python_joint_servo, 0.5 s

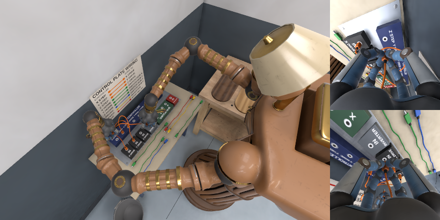R joints 15 101 -110 104 88 -59 -3, 634 107 161, 14 16 -98, -5 99 15, 9, tips 0 -14 178, 15 0 178, 0 14 178, -13 0 178. L joints 42 82 -90 72 93 -87 -128, 802 284 159, -7 -16 -98, 93 36 -13, 9, tips 0 15 178, 14 0 178, 0 -14 177, -15 0 177. Torso joints 394. Base. Camera 230 510 1221, 28 -46 -84, -86 -50 -1
right.servo_j([0.266, 1.758, -1.921, 1.811, 1.529, -1.024, -0.051])
right.gripper.move(0.009)
right.move_thumb(0.000, -0.014, 0.178)
right.move_index(0.015, 0.000, 0.178)
right.move_middle(0.000, 0.014, 0.178)
right.move_ring(-0.013, 0.000, 0.178)
left.servo_j([0.724, 1.437, -1.565, 1.258, 1.616, -1.510, -2.238])
left.gripper.move(0.009)
left.move_thumb(0.000, 0.015, 0.178)
left.move_index(0.014, 0.000, 0.178)
left.move_middle(0.000, -0.014, 0.177)
left.move_ring(-0.015, 0.000, 0.177)
torso.move(0.394)
base.move(0.000, 0.000, 0.000)

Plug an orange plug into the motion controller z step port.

right.servo_j([0.254, 1.714, -1.954, 1.795, 1.477, -1.003, -0.036])
right.gripper.move(0.000)
right.move_thumb(0.000, 0.015, 0.156)
right.move_index(-0.027, 0.000, 0.143)
right.move_middle(0.000, -0.026, 0.144)
right.move_ring(0.028, 0.000, 0.143)
left.servo_j([0.716, 1.368, -1.599, 1.224, 1.559, -1.449, -2.262])
left.gripper.move(0.000)
left.move_thumb(0.000, -0.014, 0.157)
left.move_index(-0.026, 0.001, 0.144)
left.move_middle(0.000, 0.026, 0.145)
left.move_ring(0.025, 0.000, 0.145)
